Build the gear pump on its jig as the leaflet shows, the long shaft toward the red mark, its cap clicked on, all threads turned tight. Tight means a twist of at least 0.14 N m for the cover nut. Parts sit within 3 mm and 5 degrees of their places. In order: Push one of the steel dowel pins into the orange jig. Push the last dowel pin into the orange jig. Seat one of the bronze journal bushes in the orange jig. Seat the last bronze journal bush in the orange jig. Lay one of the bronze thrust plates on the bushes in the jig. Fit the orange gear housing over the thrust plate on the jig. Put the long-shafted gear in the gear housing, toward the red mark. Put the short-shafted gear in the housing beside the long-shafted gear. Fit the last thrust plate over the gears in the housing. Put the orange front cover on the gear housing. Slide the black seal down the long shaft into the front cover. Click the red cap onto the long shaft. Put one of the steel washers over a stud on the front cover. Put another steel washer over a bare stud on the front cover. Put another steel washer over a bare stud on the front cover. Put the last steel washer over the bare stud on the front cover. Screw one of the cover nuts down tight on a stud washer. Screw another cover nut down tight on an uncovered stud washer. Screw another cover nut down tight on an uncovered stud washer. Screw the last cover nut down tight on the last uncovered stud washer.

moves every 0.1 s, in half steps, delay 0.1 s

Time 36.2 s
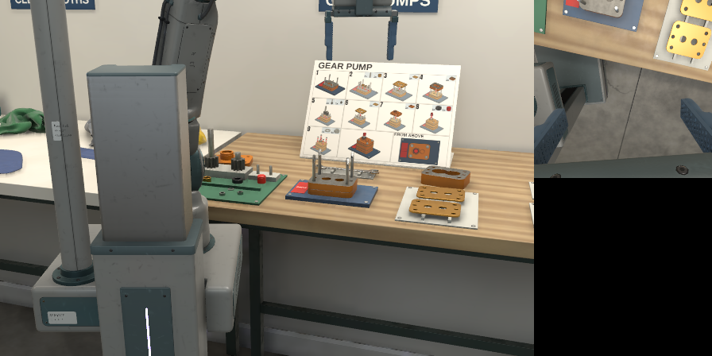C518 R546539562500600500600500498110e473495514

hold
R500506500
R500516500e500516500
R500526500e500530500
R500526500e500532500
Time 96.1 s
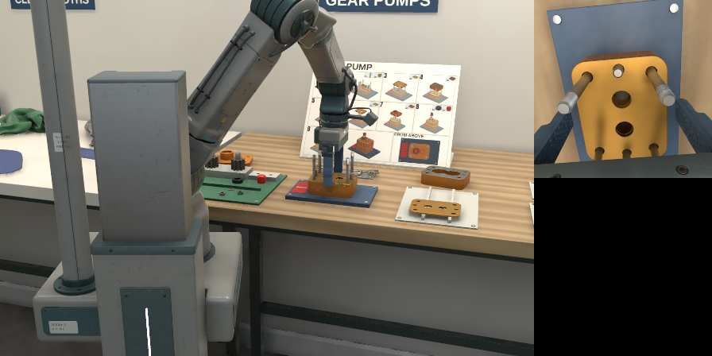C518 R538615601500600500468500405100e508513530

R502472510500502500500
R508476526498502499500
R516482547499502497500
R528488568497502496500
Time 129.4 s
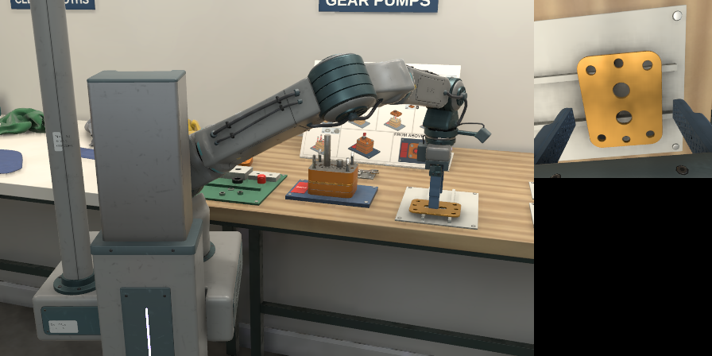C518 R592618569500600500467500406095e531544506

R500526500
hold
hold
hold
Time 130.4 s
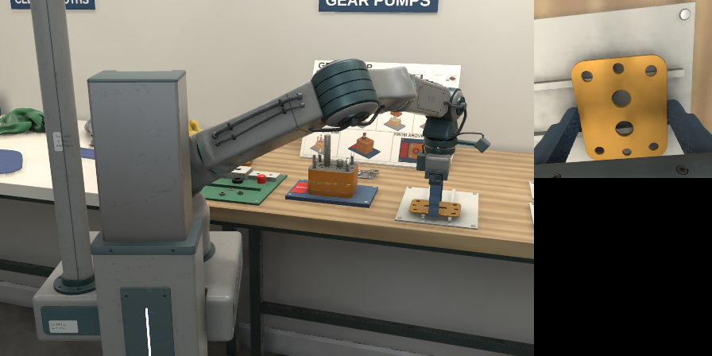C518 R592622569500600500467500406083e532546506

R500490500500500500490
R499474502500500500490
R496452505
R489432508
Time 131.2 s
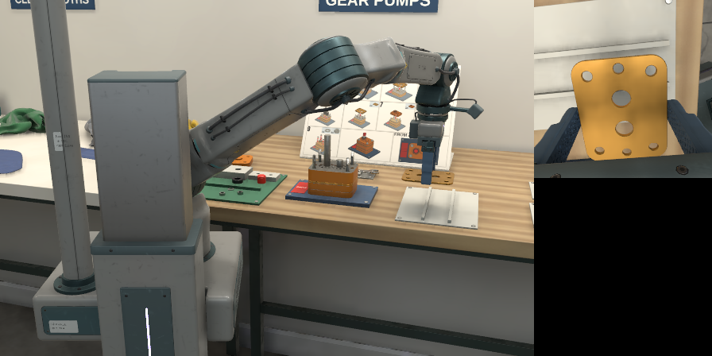C518 R586602572500600500467500406084e527537507

R417428554
R408438559
R402452562
R400462563
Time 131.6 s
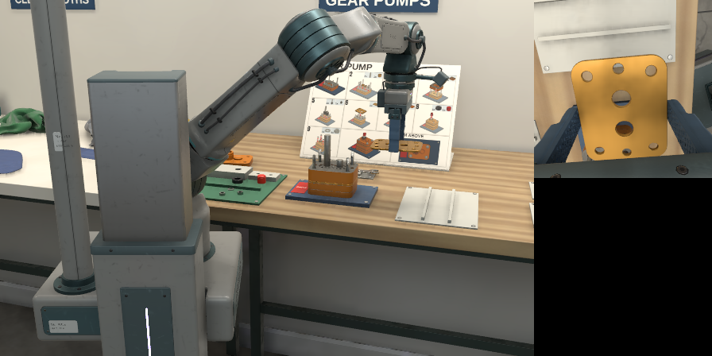C518 R569588583500600500468500405084e519526510

R400474563e470466521
R403484561
R413494554
R428500546
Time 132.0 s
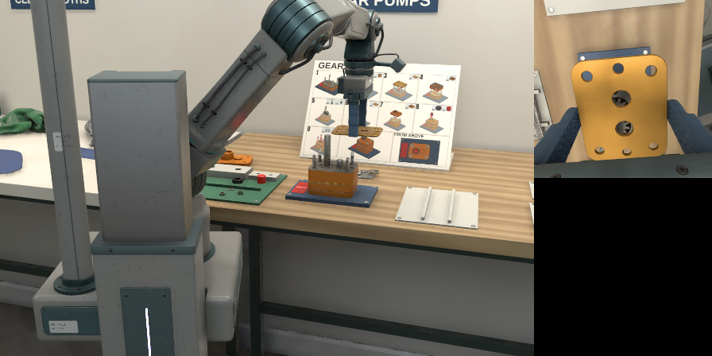C518 R549584595500600500468500405084e513519514

R447506533
R466512521
R481512511
hold
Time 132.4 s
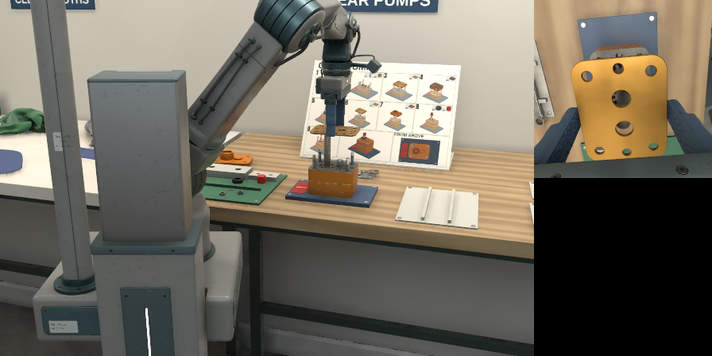C518 R538586601500600500468500405084e510515518

hold
hold
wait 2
R500502500
R500506500
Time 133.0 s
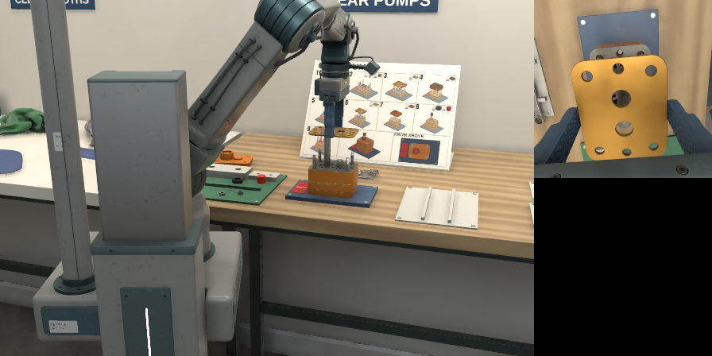C518 R538586601500600500468500405084e510515518

R500510500
R500510500
R500510500
R500510500
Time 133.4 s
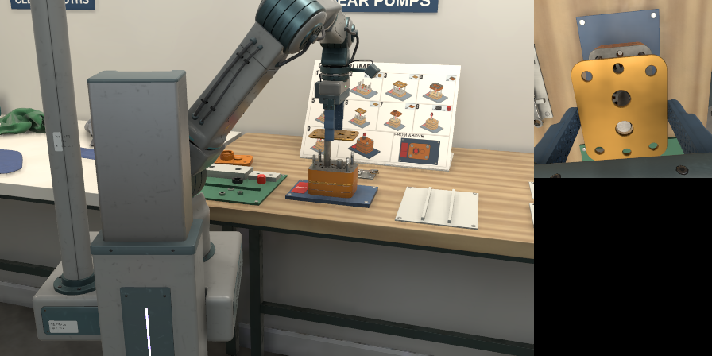C518 R538588601500600500468500405084e510516518

R498510499
R498510499e508508497
R500510500
R500510500
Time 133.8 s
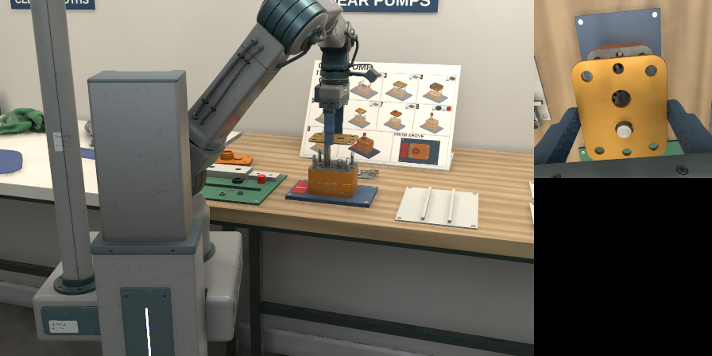C518 R538591601500600500468500405084e511516518

R500508500
R498508499
R500510500
R500510500
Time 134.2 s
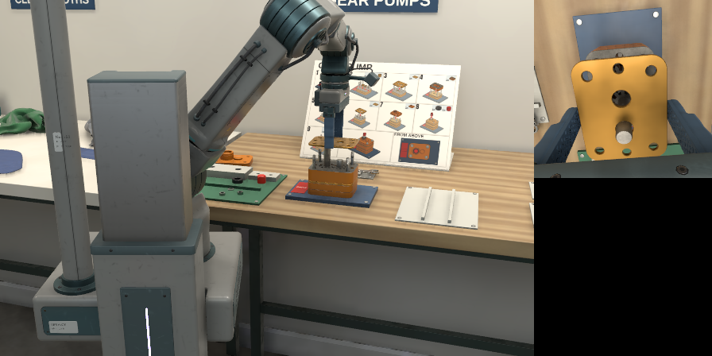C518 R538593601500600500468500405084e512517518

R500510500
R498510499
R498510499
R500508500
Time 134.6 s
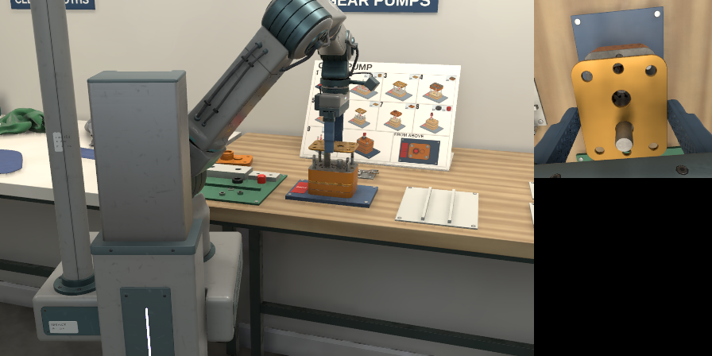C518 R538595601500600500468500405084e513518518

R500508500
R500510500
R500510500
R500510500
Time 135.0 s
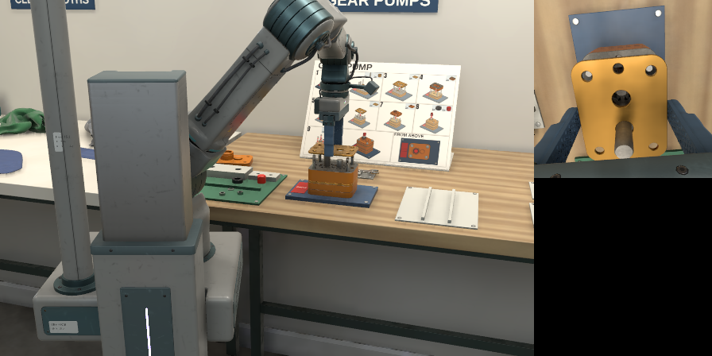C518 R538598601500600500468500405084e513518519

R500508500
R498510499
R498510499
R500510500
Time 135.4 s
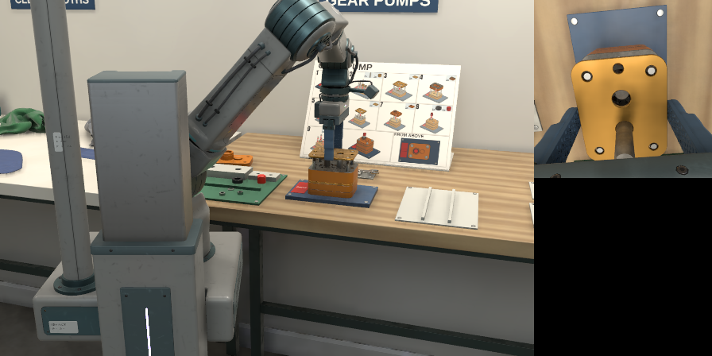C518 R538600601500600500468500405084e514519519

R500508500
R500508500
R500510500
R500510500
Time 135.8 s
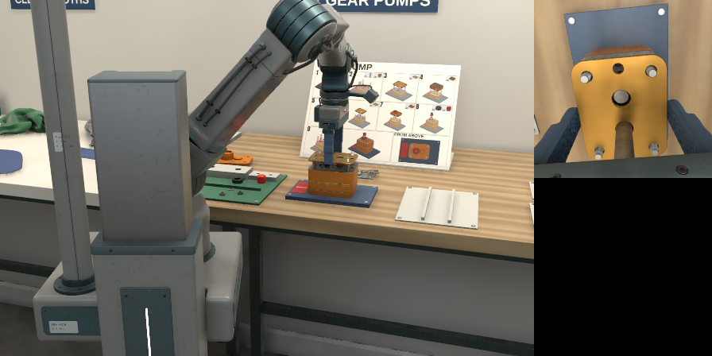C518 R538602601500600500468500405084e515519519

R500510500
R500508500
R500510500
R498510499
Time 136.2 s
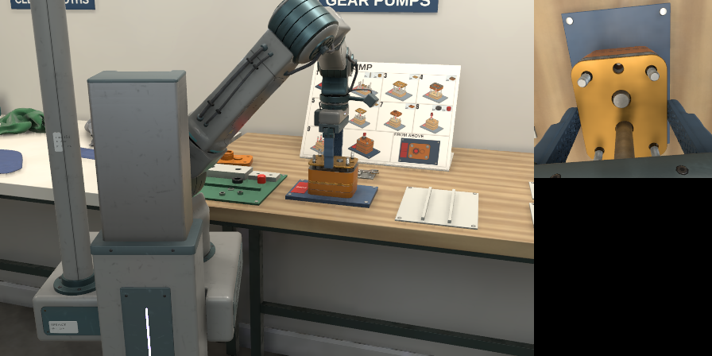C518 R538605601500600500468500405084e516520519

R498510499
R500508500
R500504500
hold
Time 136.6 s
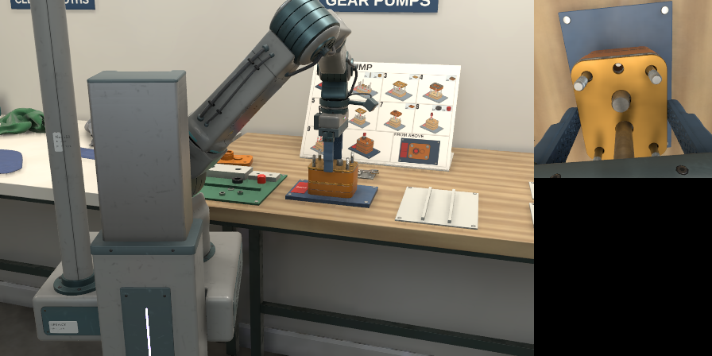C518 R538607601500600500468500405084e516521520

R500502500
hold
hold
R500498500500500500500
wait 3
R500500500500500500516
hold
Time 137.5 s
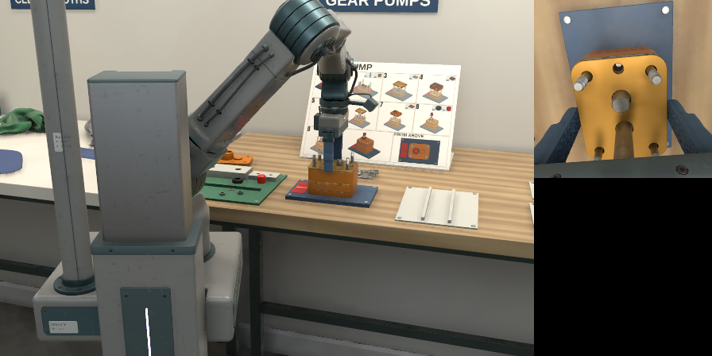C518 R538607601500600501468501405084e516521519

hold
hold
R500494500
R500480500
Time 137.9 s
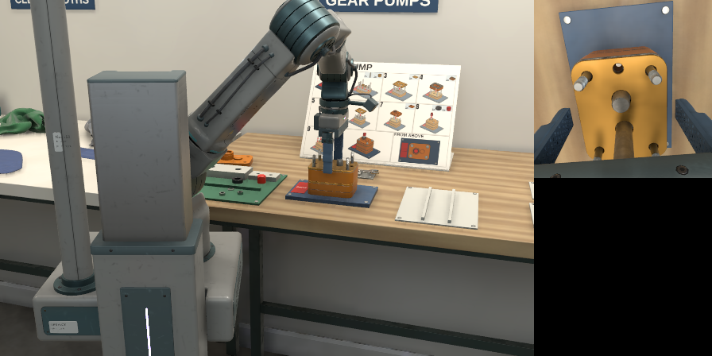C518 R538607601500600501468501405100e516521519

R496462505497498501500
R488448512
R477444525500498500500
R463450540500498500500
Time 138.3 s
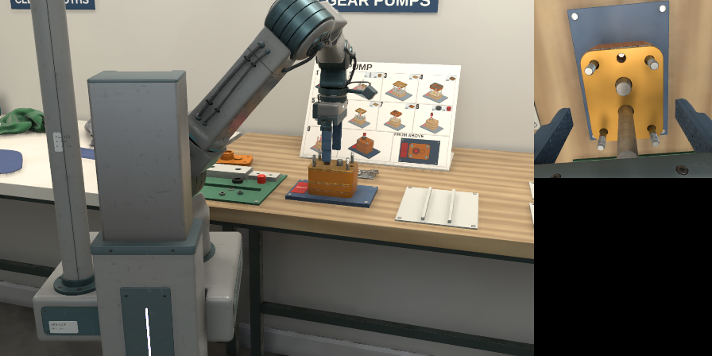C518 R537599602500600500469499405100e514519520

R447462557500496500500
R431478576500494500500e499492555
R420492586500492500500
R416504591500492500500
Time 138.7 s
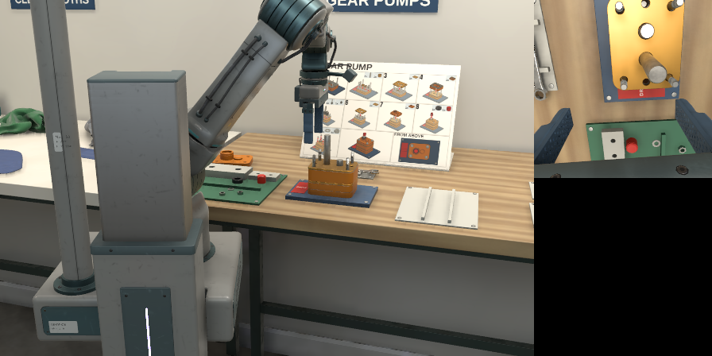C518 R525592614500600500472500404100e511515527

R415512593500492500500
R415518593502492501500
R417524593502492501500
R417528592502492501500e503524597
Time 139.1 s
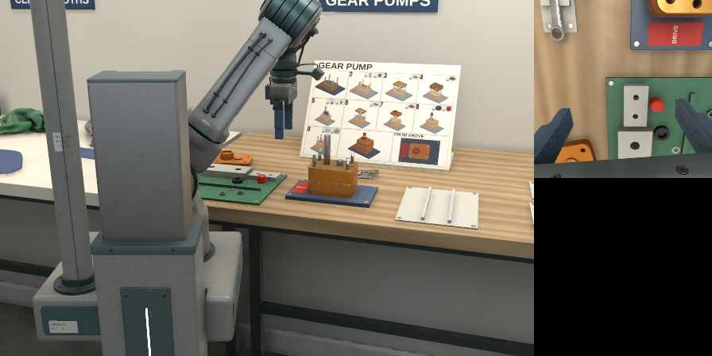C518 R507595633500600500477500403100e511516545

R416534591500492500500e500530599
R416538589500492500500e495534601
R419542588500494500500e488536601
R424544582502494501500
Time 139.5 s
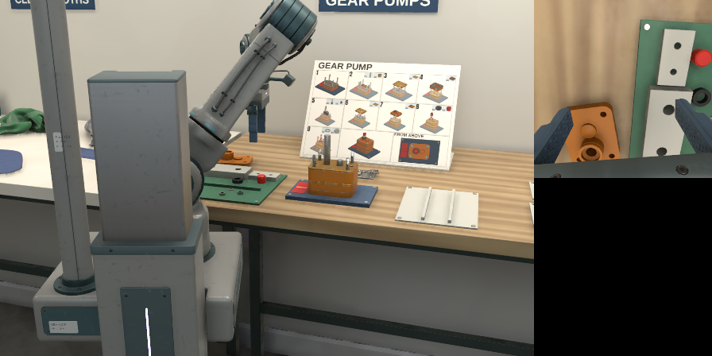C518 R490602651500600499483499401100e510521565

R433544572502494501500
R446542559503494499500
R459538545
R474532528500498500500
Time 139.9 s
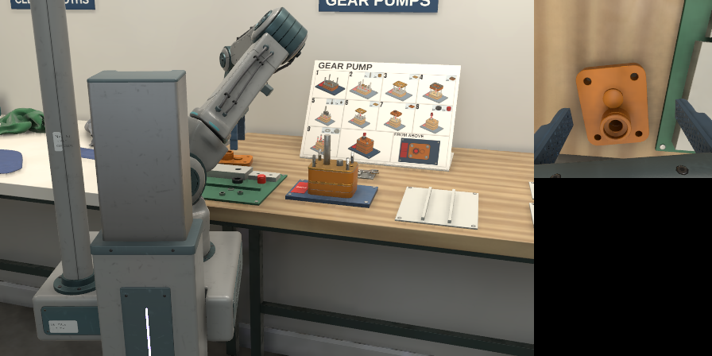C518 R477611664500600500487500401100e507529583

R487522514
R496510505
hold
hold
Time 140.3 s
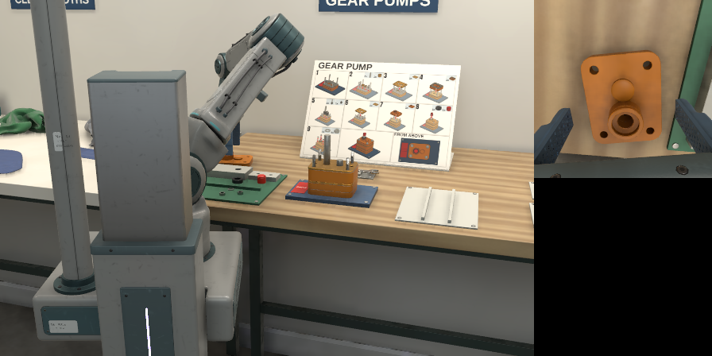C518 R474615667500600499487499401100e505532588

hold
R500514500
R498528499
R496538498
R496538498
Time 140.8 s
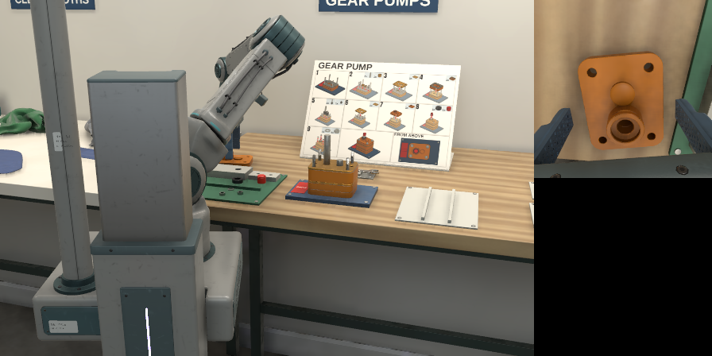C518 R474618667500600499487499401100e506533588

R498532499
R500526500
R500514500
hold
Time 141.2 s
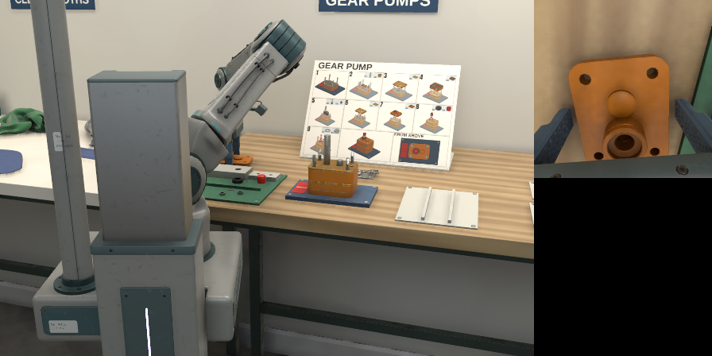C518 R474624667500600499487499401100e506536590

hold
R500498500500500500460
R500500500500500500460
R500500500500500500460
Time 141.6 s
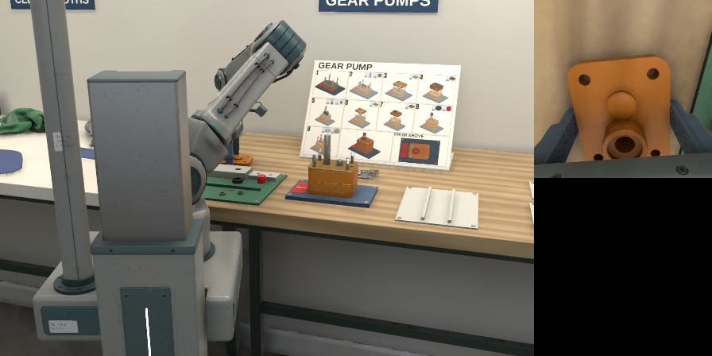C518 R474625667500600499487499401084e506536590

R500500500500500500490
R500496500500500500490
R500482500500500500490
R503464499
R508436493
R516412481
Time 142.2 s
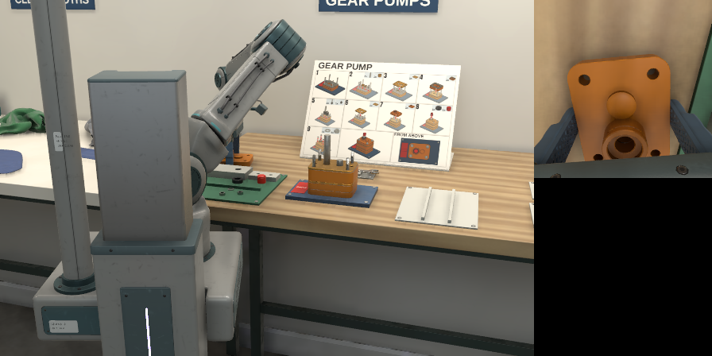C518 R474622667500600499487499401084e506535590

R532400464503502499500
R546402449502504501500
R560412433500506500500
R571422425500508500500
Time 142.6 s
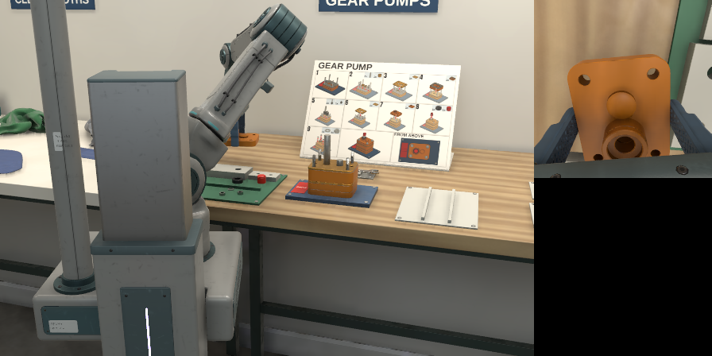C518 R480605661500600500486500401084e507526578

R576434418500508500500e512464404
R580442414500506500500
R583452413498506499500
R582458410498508499500
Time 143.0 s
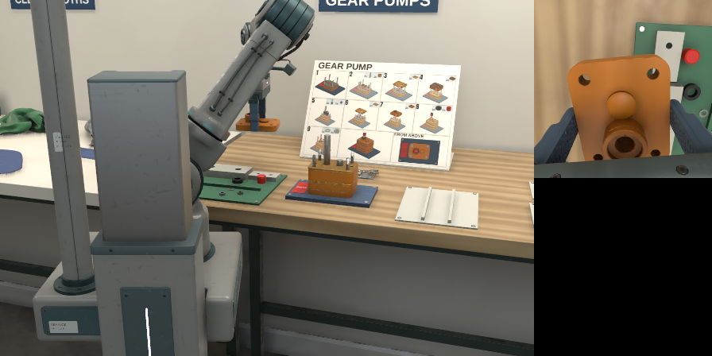C518 R495592645500600500481500402084e509518559

R583464408500508500500
R586470406500508500500
R588476406500508500500e503496413
R587480408500508500500
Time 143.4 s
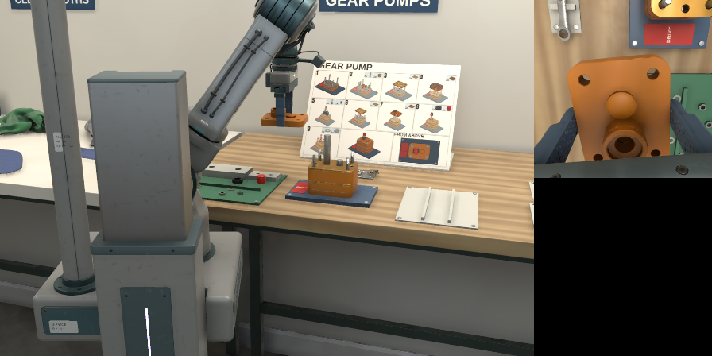C518 R512586627500600500476500403084e508513540

R584486411500508500500
R577490415498508499500
R564496430498506499500
R552500445500504500500
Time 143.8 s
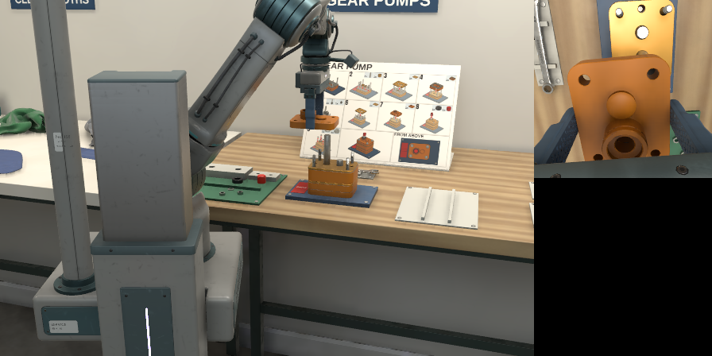C518 R529584610500600500471500404084e509514525

R536504462
R521506474500502500500
R510502489
hold
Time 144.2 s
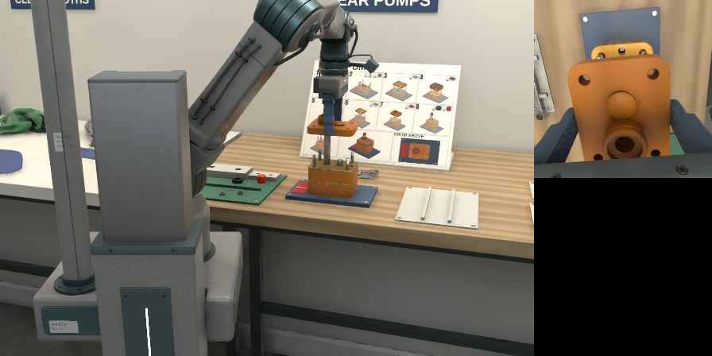C518 R538586601500600500469500405084e509515518

hold
R497494501
hold
hold
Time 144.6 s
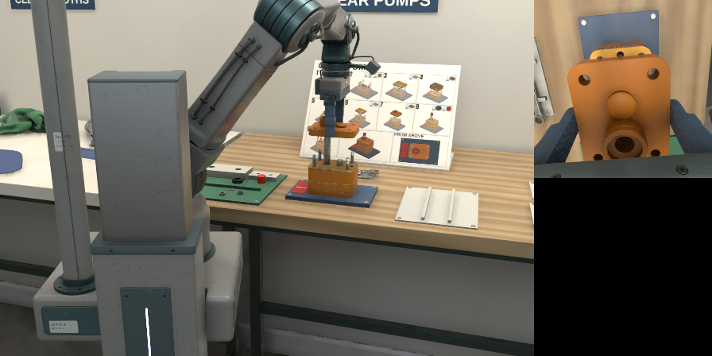C518 R538586601500600500469500405084e509515518

hold
R499496497500502500500
R501502498e508506497
R500506500e508508497
R500506500e507506499
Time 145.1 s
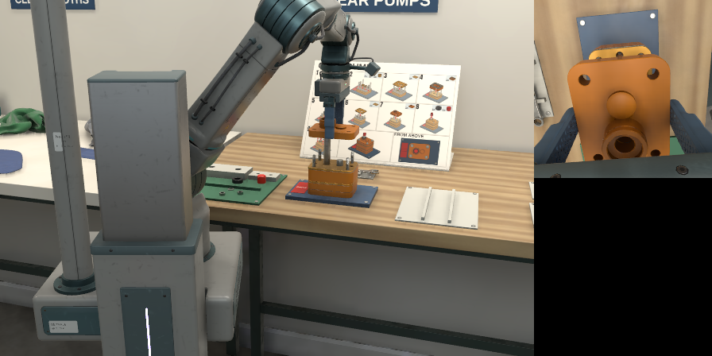C518 R538587601500600500468500405084e510515518

R498504499e502502501
R498502499e502500501
R498504499e502500501
R500504500e502500501
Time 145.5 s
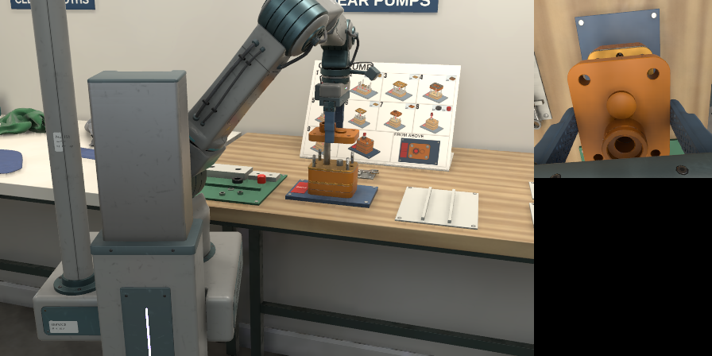C518 R538590601500600500468500405084e511517518

R498506499e502502501
R500506500e502502501
R498504499
R500504500
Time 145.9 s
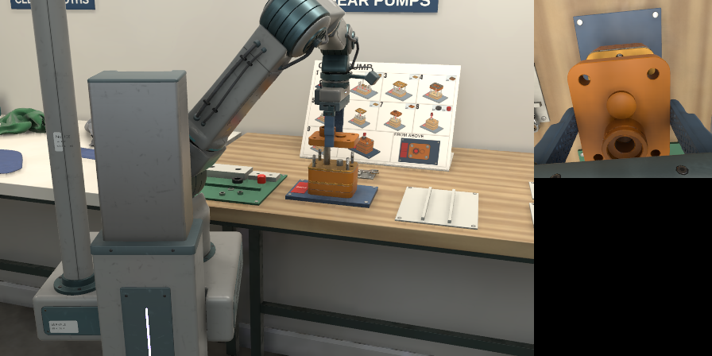C518 R538592601500600500468500405084e512517518

R498504499
R498504499
R498504499
R498504499
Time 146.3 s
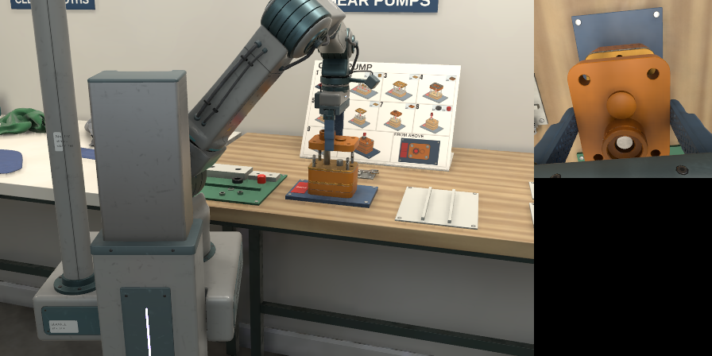C518 R538594601500600500468500405084e512517518

R500504500
R500504500
R500504500
R498504499
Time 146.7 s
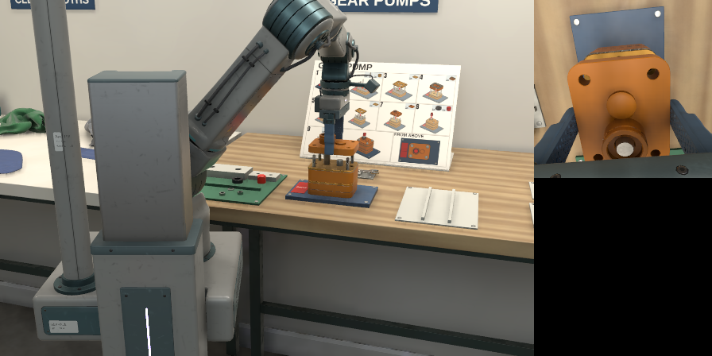C518 R538597601500600500468500405084e513518519

R498504499
R500504500
R500504500
R499504497
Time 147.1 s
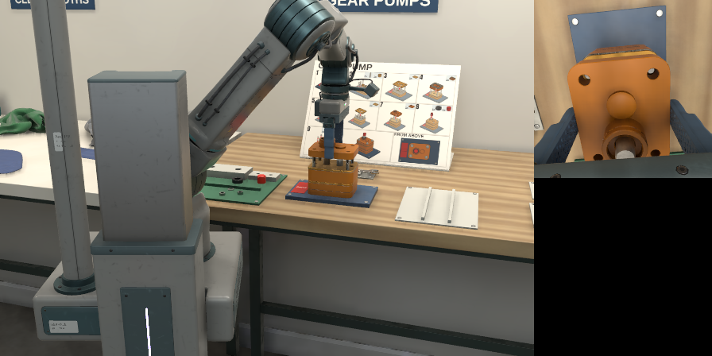C518 R538599601500600500468500405084e514519519

R499506497
R498506499
R500504500
R500504500
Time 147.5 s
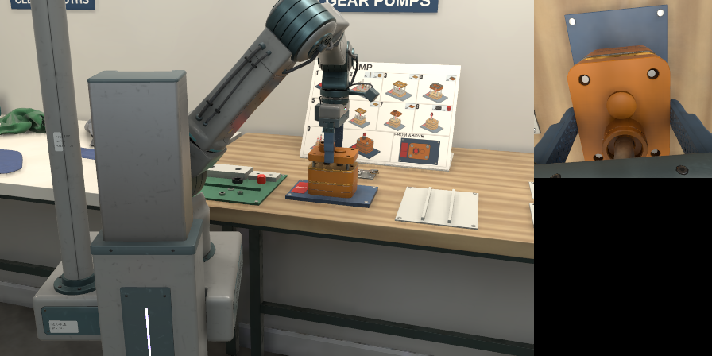C518 R538602601500600500468500405084e514519519

R500504500
R498504499
R498504499
R498504499
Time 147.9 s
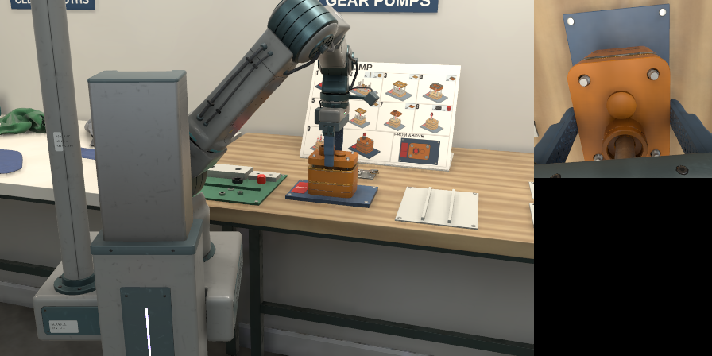C518 R538604601500600500468500405084e515520519

R500506500
R500504500
hold
R498498499
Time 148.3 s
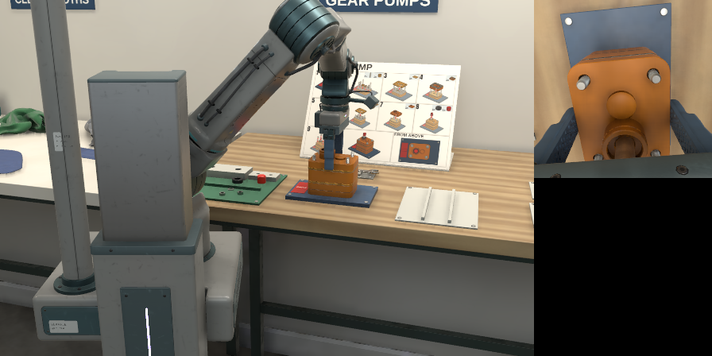C518 R538605601500600500468500405084e516520520

hold
hold
R500494500
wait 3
R500500500500500500512
hold
hold
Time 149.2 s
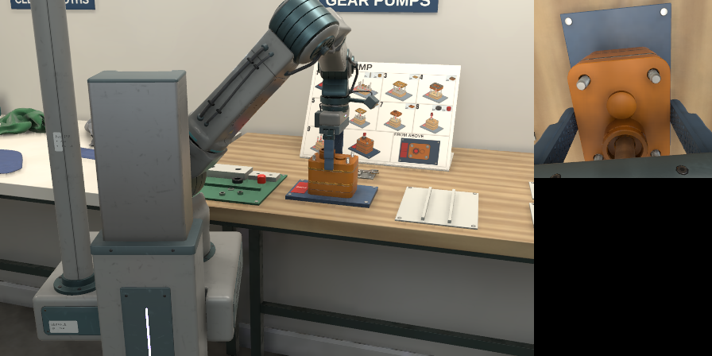C518 R538605601500600500468500405096e516520520

hold
R498494499
R496480500500498500500
R488464503500492500500
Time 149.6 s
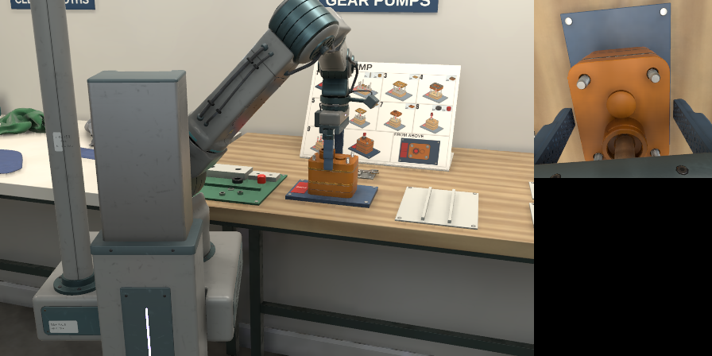C518 R538605601500600500468500405096e516520520

R473452510500482500500
R457452517500470500500
R441464523500458500500
R428482526500448500500e505502504
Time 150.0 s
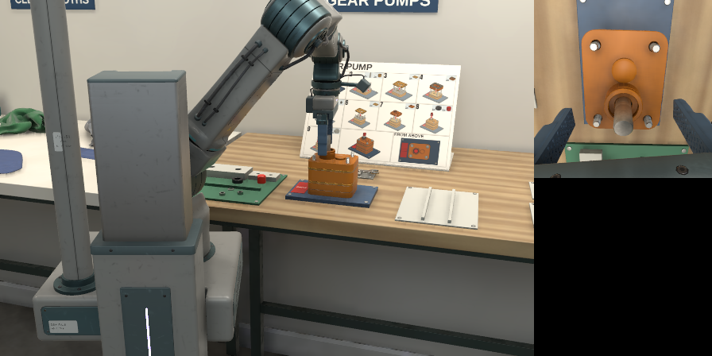C518 R532596603500600500483500402096e512517519

R414496533500440500500e516510512
R406510536500434500500
R401520537499430502500
R401530537499430502500e528520544
